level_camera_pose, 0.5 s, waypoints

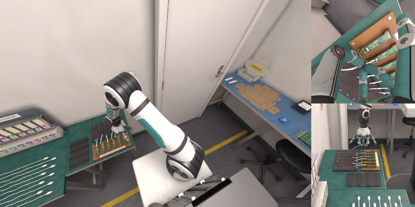R -281 860 388, 0 100 0, -91 0 -41, 10, tips 0 -13 132, 94 -31 143, 7 10 133, -7 10 133, -102 -33 138. Base. Camera 1731, 0 77 63, 100 0 0
R430715347500600500409500459010t500500500i500500500m500500500r500500500l500500500 B500500500

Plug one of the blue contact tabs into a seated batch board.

R431724344500600500409500459000t500504497m498497498r502497498l499500500
